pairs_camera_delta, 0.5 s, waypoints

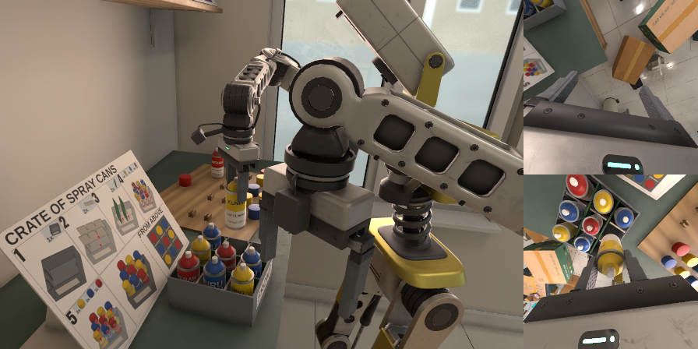R -58 39 791, -5 92 38, -49 -35 79, 46. L 49 116 402, -6 92 38, 68 32 -66, 110. Base. Camera 566, 6 -92 -38

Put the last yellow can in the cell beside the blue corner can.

R: position x=-5 y=+69 z=+31 rotation rx=+0.4 ry=-0.1 rz=+0.3 grip=-12 | L: position x=+0 y=+0 z=+0 | base forward=+0 left=+0 turn_left=+0.0
